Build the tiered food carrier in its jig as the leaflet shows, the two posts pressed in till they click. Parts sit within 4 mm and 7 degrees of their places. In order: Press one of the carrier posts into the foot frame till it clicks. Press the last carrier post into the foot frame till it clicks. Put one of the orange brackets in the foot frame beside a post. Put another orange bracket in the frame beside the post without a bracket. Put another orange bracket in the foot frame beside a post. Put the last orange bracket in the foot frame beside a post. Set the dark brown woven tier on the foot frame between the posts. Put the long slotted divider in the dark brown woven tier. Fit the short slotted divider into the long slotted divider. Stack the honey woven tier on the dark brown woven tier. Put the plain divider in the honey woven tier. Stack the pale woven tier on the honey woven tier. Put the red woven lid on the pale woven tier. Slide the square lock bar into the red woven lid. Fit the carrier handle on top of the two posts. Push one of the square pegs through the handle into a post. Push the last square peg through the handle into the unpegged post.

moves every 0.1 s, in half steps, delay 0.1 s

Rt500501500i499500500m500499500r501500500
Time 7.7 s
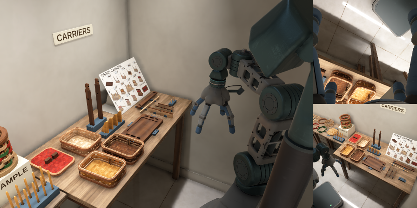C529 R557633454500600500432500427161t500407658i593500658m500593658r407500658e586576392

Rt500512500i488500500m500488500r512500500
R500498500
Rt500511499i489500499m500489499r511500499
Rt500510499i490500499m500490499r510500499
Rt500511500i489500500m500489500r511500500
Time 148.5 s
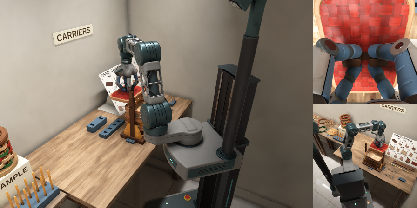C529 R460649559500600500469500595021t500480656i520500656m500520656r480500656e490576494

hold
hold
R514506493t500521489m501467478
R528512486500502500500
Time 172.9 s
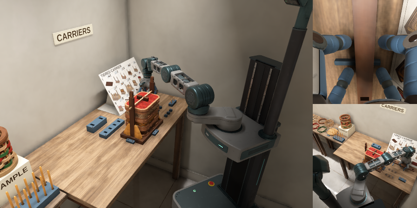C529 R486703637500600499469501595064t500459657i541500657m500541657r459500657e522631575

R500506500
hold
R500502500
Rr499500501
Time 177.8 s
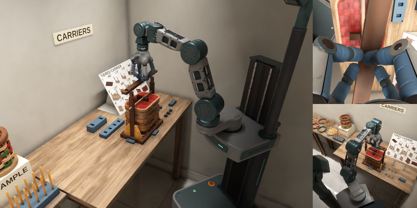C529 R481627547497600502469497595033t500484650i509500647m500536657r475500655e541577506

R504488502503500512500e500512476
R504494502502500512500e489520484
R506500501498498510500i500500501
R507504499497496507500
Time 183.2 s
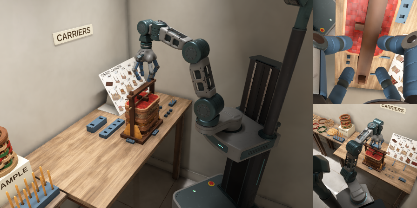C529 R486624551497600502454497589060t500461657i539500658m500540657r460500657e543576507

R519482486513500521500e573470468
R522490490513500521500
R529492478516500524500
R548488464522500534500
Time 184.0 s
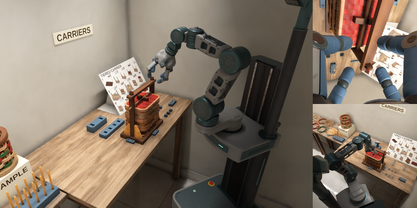C529 R502621544458586529459454578060t500461657i539500658m500540657r460500657e577575477

R562550538523476501500
R554558552523472497500
R542566573525470493500
R532570586527466488500
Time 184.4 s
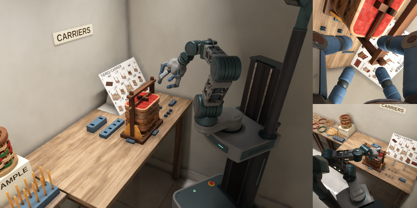C529 R514633553451580535446440559060t500461657i539500658m500540657r460500657e565579463

R527570588528464486500e453480584
R523570587525464487500e462478601
R521570588523462486500
R521570588524462489500
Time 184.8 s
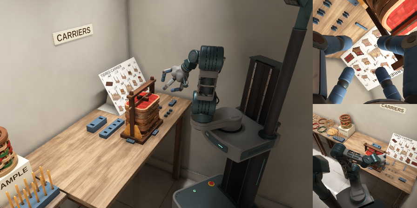C529 R519647572448577537429437531060t500461657i539500658m500540657r460500657e554575480

R521570588524464491500
R522572586522466494500
R523574587521466496500
R526574585522468499500
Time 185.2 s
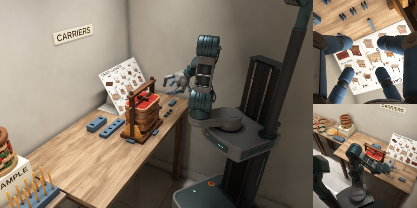C529 R524662590442574534421438500060t500461657i539500658m500540657r460500657e557571510

R524574585523472501500
R527574584525474502500
R530574581524478504500
R531572574524482506500
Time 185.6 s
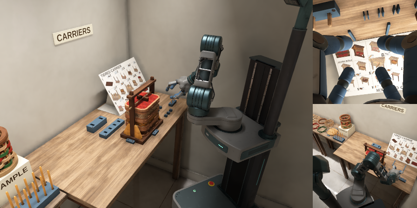C529 R529677608434567534425440473060t500461657i539500658m500540657r460500657e568578542

R529566565524486506500
R523552547519490506500
R515536531514494504500
R506518516
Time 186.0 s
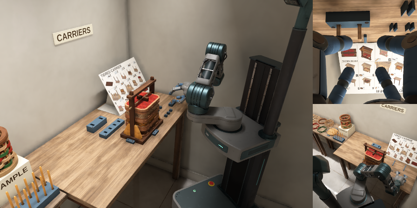C529 R535689620428559537431442457060t500461657i539500658m500540657r460500657e580593562

R500506504
R500502500500500500500
hold
hold
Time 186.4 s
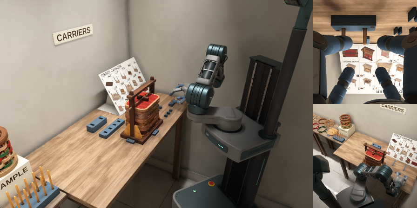C529 R535691621427558538431442456060t500461657i539500658m500540657r460500657e582596564

R498502499t500504500i495500500m500496500r504500500
R496504500t500511500i488500500m500488500r512500500
R492506503500498500500t500511500
R489510504t500507498i488500496m500488497r512500497
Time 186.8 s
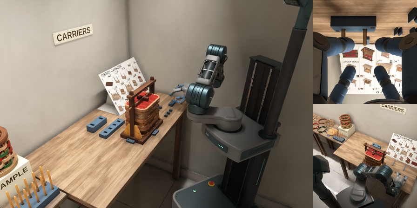C529 R535691621427558538431442456047t500467657i533500658m500533657r466500657e582596565

R489514506t500503500i497500500m500496500r503500500
R486516507t500509497i486500495m500487495r513500495
R483518508t500518492i473500487m500474487r526500487
R483520508t500503499i495500498m500495498r505500498
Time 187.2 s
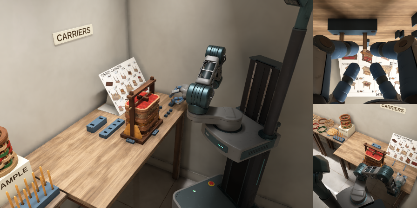C529 R532694623427558537432442455027t500476655i521500655m500522655r478500655e581598567

R489516506t500493504i511500505m500510505r490500505
R494510504t500488506
hold
hold
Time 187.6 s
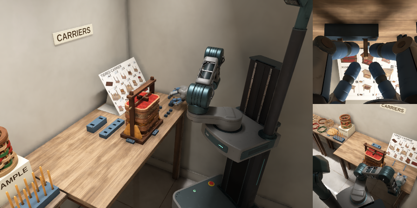C529 R530697624427558537432442455032t500474657i524500657m500525657r475500657e580601570

Ri502500500
Rm500501500
hold
hold
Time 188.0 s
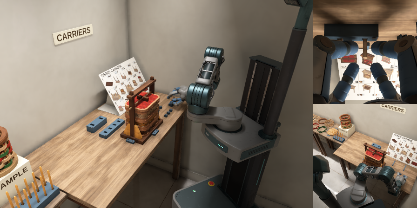C529 R530697624427558537432442455036t500472658i527500657m500527658r473500658e580601570

hold
hold
hold
hold
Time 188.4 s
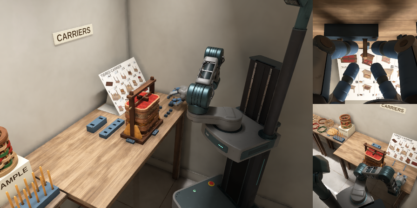C529 R530697624427558537432442455036t500472658i527500657m500527658r473500658e580601570

hold
hold
hold
hold
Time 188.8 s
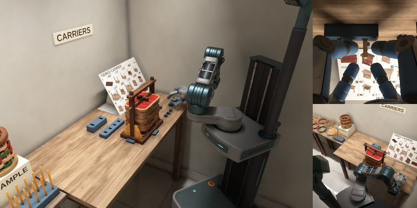C529 R530697624427558537432442455036t500472658i527500657m500527658r473500658e580601570

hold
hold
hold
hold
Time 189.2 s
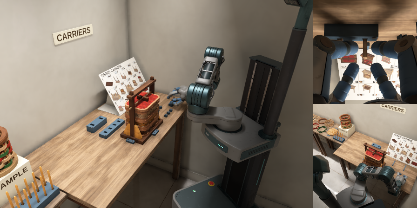C529 R530697624427558537432442455036t500472658i527500657m500527658r473500658e580601570

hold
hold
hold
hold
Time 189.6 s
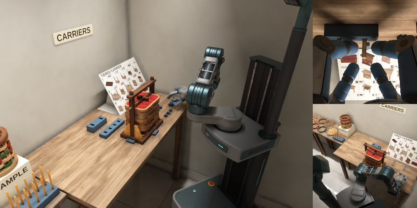C529 R530697624427558537432442455036t500472658i527500657m500527658r473500658e580601570

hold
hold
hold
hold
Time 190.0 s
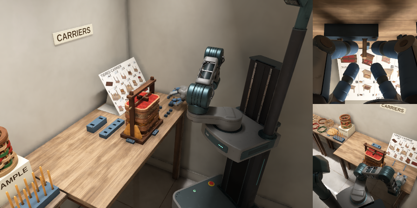C529 R530697624427558537432442455036t500472658i527500657m500527658r473500658e580601570

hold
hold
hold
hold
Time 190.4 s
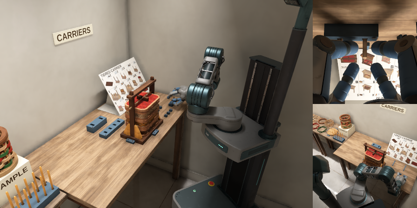C529 R530697624427558537432442455036t500472658i527500657m500527658r473500658e580601570

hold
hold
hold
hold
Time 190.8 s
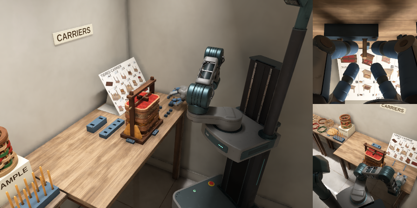C529 R530697624427558537432442455036t500472658i527500657m500527658r473500658e580601570

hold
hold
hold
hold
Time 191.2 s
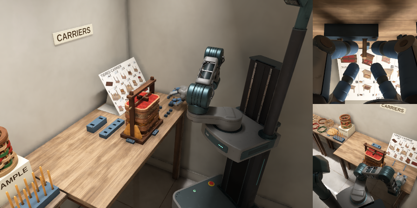C529 R530697624427558537432442455036t500472658i527500657m500527658r473500658e580601570

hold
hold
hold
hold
